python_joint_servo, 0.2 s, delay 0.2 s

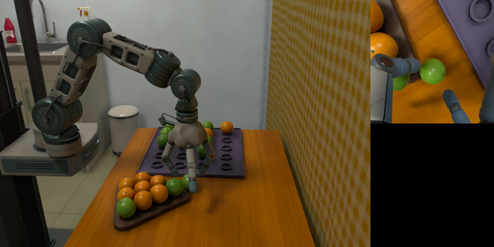R joints 55 -47 25 97 0 58 -19, 555 -193 68, 0 0 -100, 98 19 0, 58, tips 0 -39 158, 124 0 138, 0 38 158, -124 0 138. Torso joints 464. Base. Camera 650 -1096 580, -10 92 -37, 99 10 -3
arm.servo_j([0.957, -0.813, 0.429, 1.698, 0.000, 1.017, -0.331])
arm.gripper.move(0.058)
arm.move_thumb(0.000, -0.039, 0.158)
arm.move_index(0.124, 0.000, 0.138)
arm.move_middle(0.000, 0.038, 0.158)
arm.move_ring(-0.124, 0.000, 0.138)
torso.move(0.464)
base.move(0.000, 0.000, 0.000)

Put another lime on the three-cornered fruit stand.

arm.servo_j([0.958, -0.816, 0.476, 1.732, 0.001, 0.934, -0.330])
arm.gripper.move(0.046)
arm.move_thumb(0.000, -0.033, 0.158)
arm.move_middle(0.000, 0.032, 0.158)
